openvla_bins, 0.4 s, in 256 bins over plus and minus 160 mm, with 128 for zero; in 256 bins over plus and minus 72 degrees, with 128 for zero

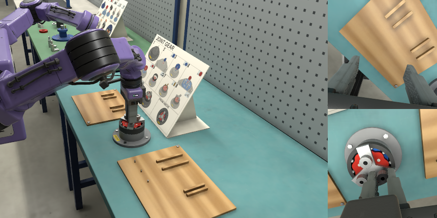R -113 29 1063, -5 88 48, 38 46 -80, 20. L -296 -138 1248, -6 87 48, 92 23 -32, 76. Base. Camera 1490, 6 -87 -48

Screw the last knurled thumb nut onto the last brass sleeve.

128 128 128 123 208 172 27 128 128 128 128 128 128 207 128 128 128
